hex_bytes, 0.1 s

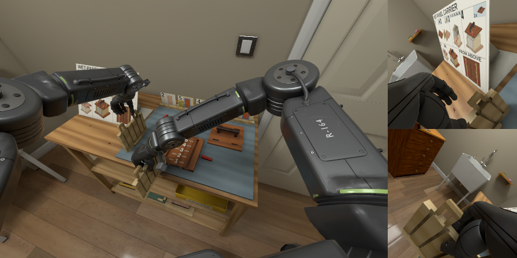R -166 442 256, -3 100 -2, -99 -3 11, 9, tips 13 25 104, 17 48 106, 3 46 105, -11 42 103, -23 42 92. L -291 383 500, 1 100 0, 89 -1 -46, 32, tips 13 -17 104, 18 -61 105, 3 -62 105, -10 -63 102, -23 -64 92. Base. Head -12 44. Camera 563, 0 70 72, 100 0 0

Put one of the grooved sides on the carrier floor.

7E17FB80A800800800FFF800800800800800800809816817800800800800800800800800800800800800997800800800800800800800800800800800800800800800800800800800800
